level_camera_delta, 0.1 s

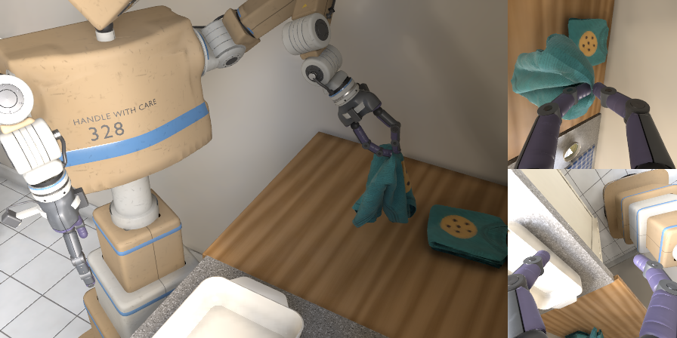R -297 635 633, 13 99 5, -35 0 94, 106, tips 0 -62 146, 0 61 146. L 293 591 899, 66 71 -24, 66 -71 -25, 0, tips 0 7 147, 0 -9 148. Base. Camera 1720, 0 58 81, 100 0 0

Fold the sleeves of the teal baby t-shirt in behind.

R500500500500500500501t500500500i500501500 L500500500t500463474i500549459 B500500500
